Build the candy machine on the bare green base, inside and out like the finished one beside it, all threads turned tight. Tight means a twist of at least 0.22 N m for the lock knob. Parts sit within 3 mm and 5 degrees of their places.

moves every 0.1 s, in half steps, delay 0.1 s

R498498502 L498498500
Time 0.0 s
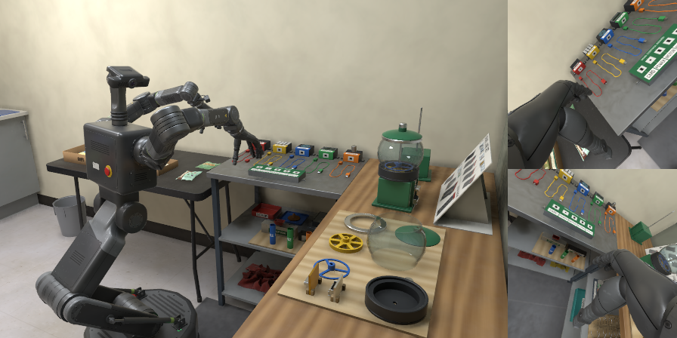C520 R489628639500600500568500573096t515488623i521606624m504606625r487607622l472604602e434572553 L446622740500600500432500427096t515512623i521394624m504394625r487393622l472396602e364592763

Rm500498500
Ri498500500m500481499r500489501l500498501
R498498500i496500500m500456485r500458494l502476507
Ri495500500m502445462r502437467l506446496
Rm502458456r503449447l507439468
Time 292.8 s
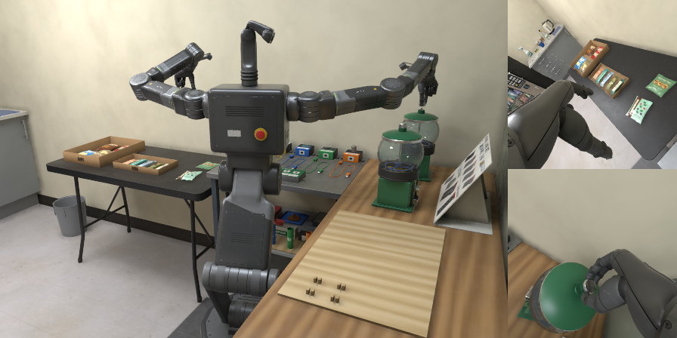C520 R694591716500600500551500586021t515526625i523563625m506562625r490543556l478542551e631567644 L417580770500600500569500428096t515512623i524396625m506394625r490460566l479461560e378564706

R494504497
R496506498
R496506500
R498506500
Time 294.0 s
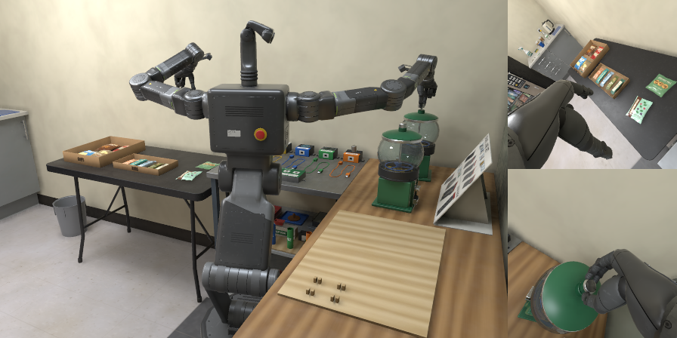C520 R693593716501600500551499586021t515527624i524563625m507563625r490543556l478542551e631569642 L417580770500600500569500428096t515512623i524396625m506394625r490460566l479461560e378564706

hold
hold
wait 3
R498500498
hold
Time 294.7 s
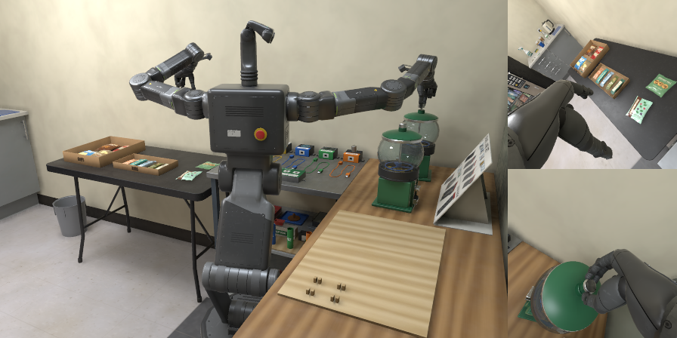C520 R693593716501600500551500586021t515527624i524563625m507563625r490543556l478542551e631569642 L417580770500600500569500428096t515512623i524396625m506394625r490460566l479461560e378564706

R500498498
hold
R498498496t503523493i498490497
R496494498t503517495i498493498m499490496
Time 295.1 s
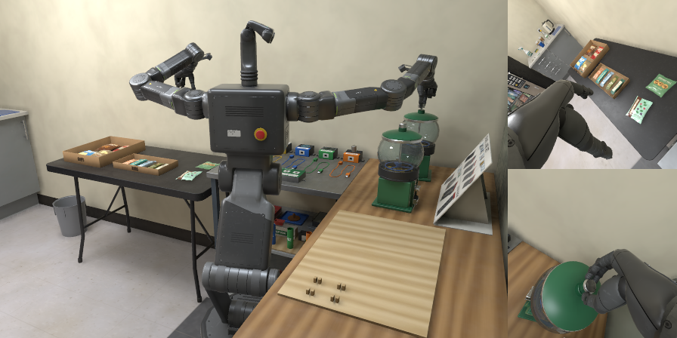C520 R694593716501600500551500586021t515526624i524563625m507563625r490543556l478542551e631569642 L417580770500600500569500428096t515512623i524396625m506394625r490460566l479461560e378564706

hold
R498498500
R498500500
R496502500
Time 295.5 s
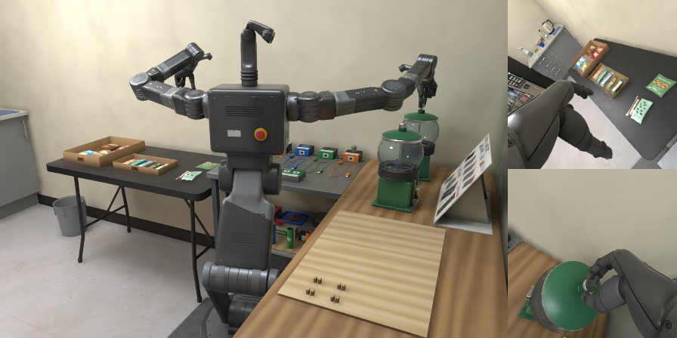C520 R693593716501600500551500586021t516526624i523563625m507562625r490543556l478542551e631569642 L417580770500600500569500428096t515512623i524396625m506394625r490460566l479461560e378564706

hold
R498502500t501518495
R498502502498500502500t501520494i499491497m499490496
R498498502t501523493i499490497m499489495
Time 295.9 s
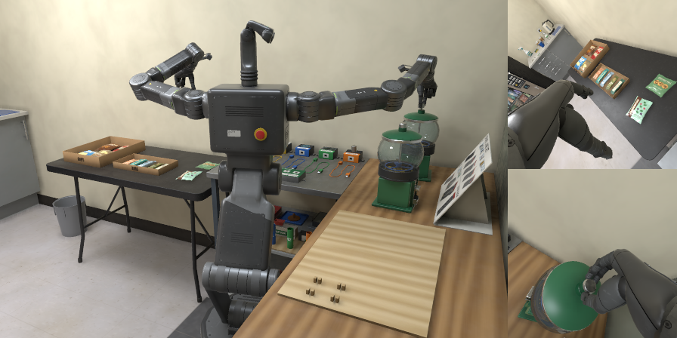C520 R693593716501600500551499586021t516526624i523563625m506562625r490543556l478542551e631569641 L417580770500600500569500428096t515512623i524396625m506394625r490460566l479461560e378564706

R500498502t501524493m500488495
R500500500i498490497m500488495
hold
R498502498
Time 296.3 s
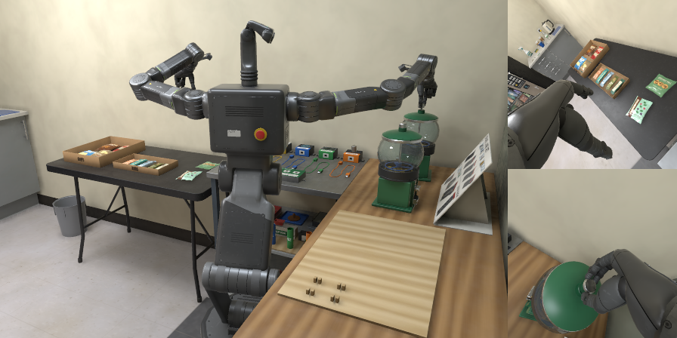C520 R693593716500600499551501586021t516526624i524563625m506562625r490543556l478542551e631569643 L417580770500600500569500428096t515512623i524396625m506394625r490460566l479461560e378564706

hold
R500504500
R502502500
R504500498
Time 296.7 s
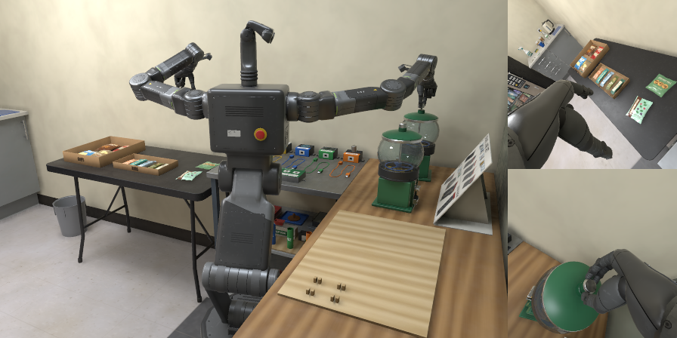C520 R693593716500600500551500586021t516527624i523563625m506562625r490543556l478542551e631569643 L416580770500600500569500428096t515512623i524396625m506394625r490460566l479461560e378564706

R502500500
R498502500
hold
R498504498
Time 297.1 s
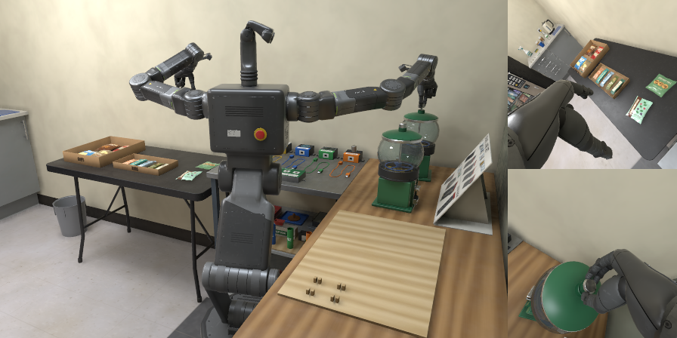C520 R694593716500600500551500586021t516527624i523563625m506562625r490543556l478542551e631569643 L416580770500600500569500428096t515512623i524396625m506394625r490460566l479461560e378564706

hold
R500502498
R502498496
R500498496
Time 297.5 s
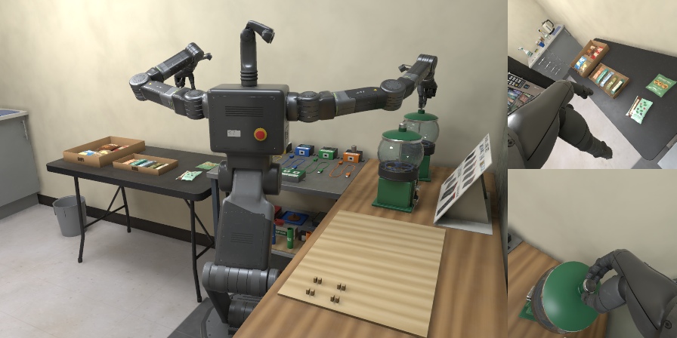C520 R693593716500600500551500586021t515527624i523563625m506562625r490543556l478542551e631569643 L416580770500600500569500428096t515512623i524396625m506394625r490460566l479461560e378564706

R498500498
R498502498t500517495i499492497m500491496
Rt500516496i499492498
R496498498
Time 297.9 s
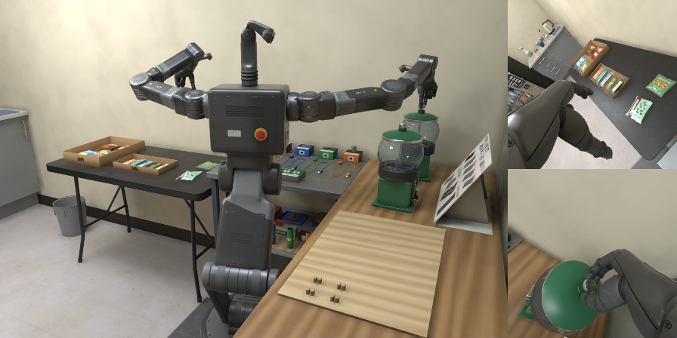C520 R694594716500600499551501586021t515527624i523563625m506563625r490543556l478542551e631569642 L417580770500600500569500428096t515512623i524396625m506394625r490460566l479461560e378564706

R496498500
R496502498
R498502498
R496502498
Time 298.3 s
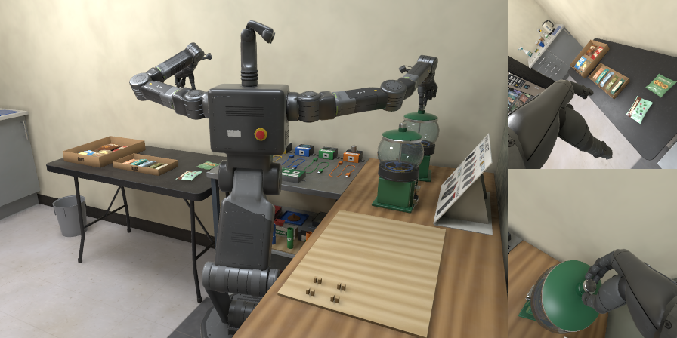C520 R694594716500600499551501586021t514526624i524563626m506563625r490543556l478542551e631569642 L417580770500600500569500428096t515512623i524396625m506394625r490460566l479461560e378564706

R496502498t503519494i498492497m500489496
Rt503518495m500490496
R498504498t503520494i498491497m500489495
Rt504522493i498490497m499487495
Rt504523493i499489497
R498502498
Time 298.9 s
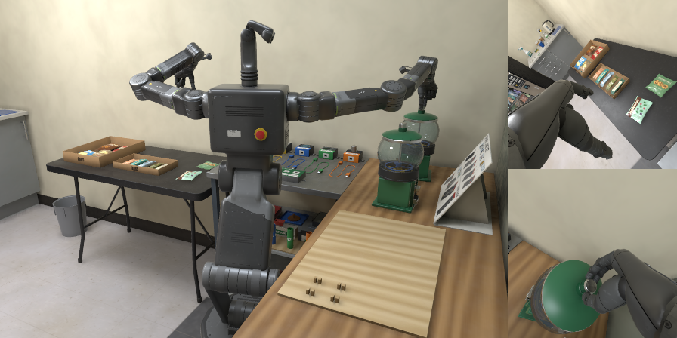C520 R694595716500600500551500586021t514527624i523563625m506563625r490543556l478542551e631569642 L417580770500600500569500428096t515512623i524396625m506394625r490460566l479461560e378564706

hold
R498498500500500500500
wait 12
Rt505523492i497489496
hold
hold
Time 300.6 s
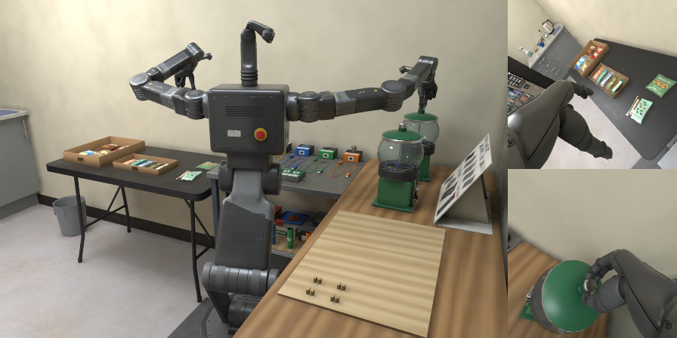C520 R694595716500600500551500586021t515527624i523563625m506563625r490543556l478542551e631569642 L417580770500600500569500428096t515512623i524396625m506394625r490460566l479461560e378564706

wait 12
Rt503523493m500488494
hold
hold
hold
R498498498500502500500
R498498498500512500500
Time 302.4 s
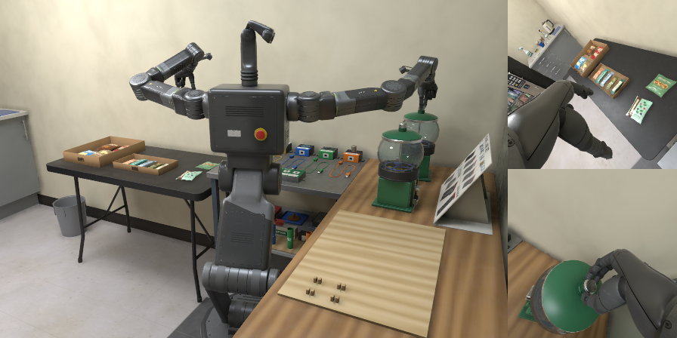C520 R694595716500600500551500586021t515526624i523563625m505562625r490543556l478542551e631569642 L417580770500600500569500428096t515512623i524396625m506394625r490460566l479461560e378564706

R498498498500526500500
R498498498500550500500
R498498498500572500500
R496498498500586500500
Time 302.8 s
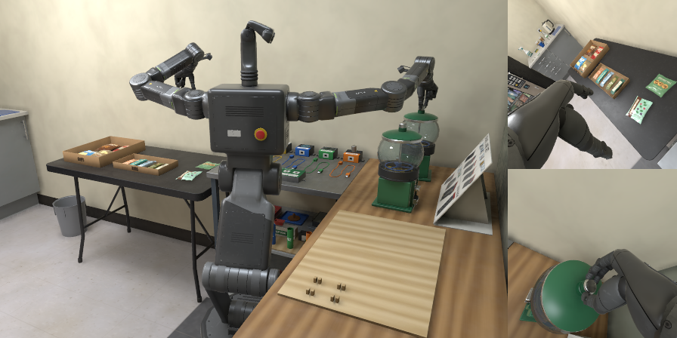C520 R694595716500600500564500576021t515526624i523563625m506562625r490543556l478542551e632570640 L417580770500600500569500428096t515512623i524396625m506394625r490460566l479461560e378564706

R496498500500592500500
R496498500500594500500
R496498500500594500500
R496498500500594500500e479478580
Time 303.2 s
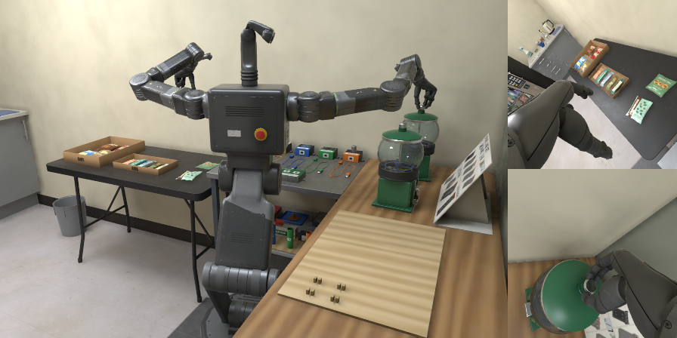C520 R694595716500600500596500526021t515527624i523563625m506563625r490543556l478542551e631569645 L417580770500600500569500428096t515512623i524396625m506394625r490460566l479461560e378564706

R496498500498590500500
R496496500498560500500
hold
hold
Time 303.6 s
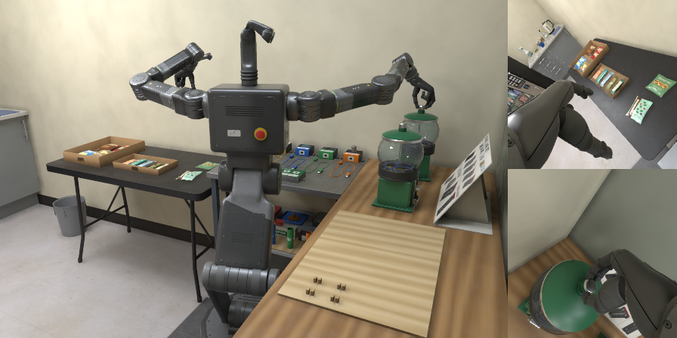C520 R694595716500600500596500471021t515527624i523563625m506563625r490543556l478542551e627566659 L417580770500600500569500428096t515512623i524396625m506394625r490460566l479461560e378564706

hold
hold
hold
hold
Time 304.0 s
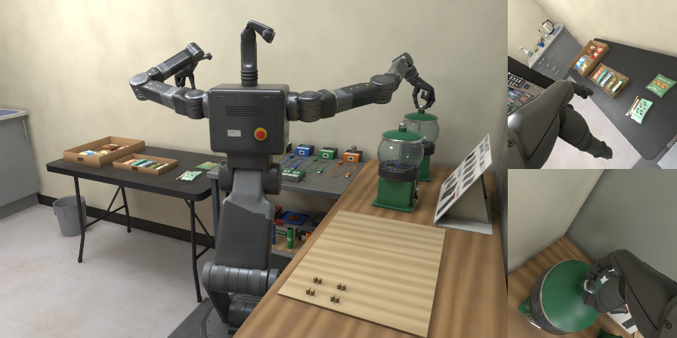C520 R694595716500600500595500470021t515527624i523563625m506563625r490543556l478542551e626566660 L417580770500600500569500428096t515512623i524396625m506394625r490460566l479461560e378564706

hold
R496498500500496500500t501514496i499493498m500492497
R496498500500490500500t500502500i500499500m500499500
R496498500500472500500t500499500i500501500m500501500
R498498500500452500500t500499500i500501500m500501500
R498500500500420500500t500498500i500501500m500501500
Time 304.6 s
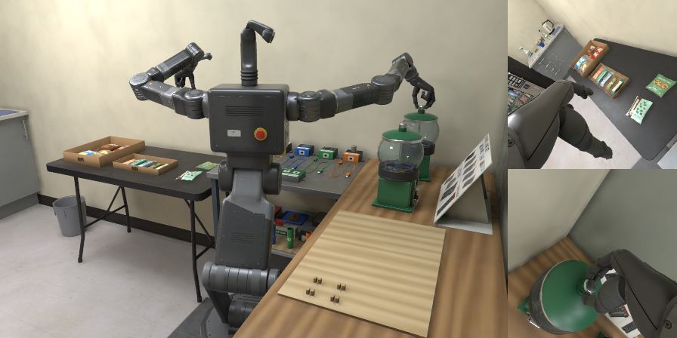C520 R694595716500600500597500477024t515526624i523565626m505564625r490543556l478542551e627566657 L417580770500600500569500428096t515512623i524396625m506394625r490460566l479461560e378564706

R498500498502396500500t500497500i500502500m500502500
R498498496502386502500t500495500i500506500m500506500r500498502l500499502
R498496496502386500500t500497500m501507500r500499503l500499503
R498494498502392500500t500499500m501504500r500498506l501498506e504498482
